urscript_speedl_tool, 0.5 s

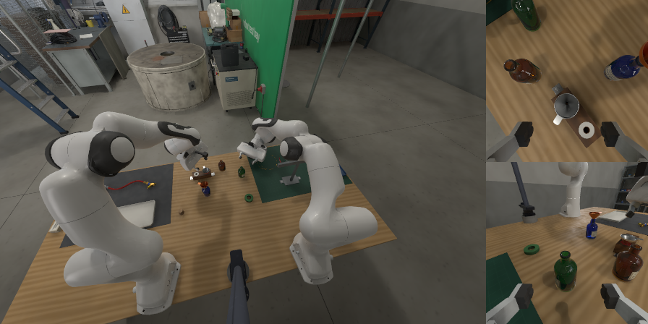R 25 819 694, -50 16 -85, -86 0 50, 80. L -259 788 636, 44 87 -20, -41 0 -91, 80. Camera 1758, 0 77 64, 100 0 0

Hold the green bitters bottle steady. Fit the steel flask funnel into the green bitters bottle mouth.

speedl(in_tool([-0.039, -0.016, 0.109, -0.41, 0.01, 0.06]), a=5) # right
rq_move(13) # right
speedl(in_tool([-0.017, -0.002, 0.096, 0.00, 0.00, 0.00]), a=5) # left
rq_move(26) # left
